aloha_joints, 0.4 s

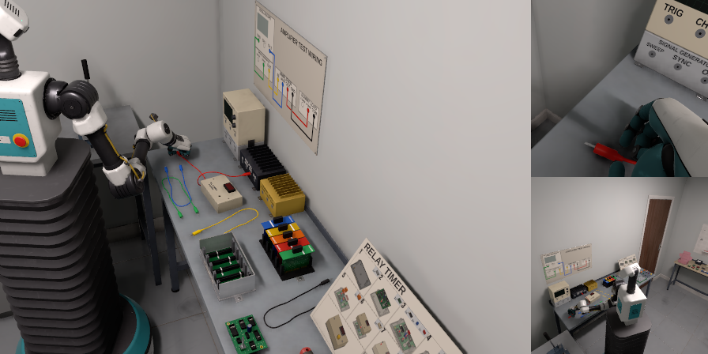R joints -3 18 100 -7 -63 71, 450 -378 16, 28 20 -94, 55 -83 -1, 8, tips 17 30 106, 18 64 107, 6 43 73, -10 40 65, -21 39 59. Torso joints 451. Base. Camera -1359 -787 1207, 81 2 -58, 4 -100 3
[-0.058, 0.318, 1.739, -0.117, -1.095, 1.240, 0.09, 0.017, 0.030, 0.106, 0.018, 0.064, 0.107, 0.006, 0.043, 0.073, -0.010, 0.040, 0.065, -0.021, 0.039, 0.059, 0.451, 0.000, 0.000, 0.000]

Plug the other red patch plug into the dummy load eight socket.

[-0.022, 0.291, 1.625, -0.134, -1.003, 1.219, 0.07, 0.017, 0.033, 0.105, 0.018, 0.061, 0.106, 0.006, 0.043, 0.073, -0.010, 0.040, 0.065, -0.021, 0.039, 0.058, 0.451, 0.000, 0.000, 0.000]
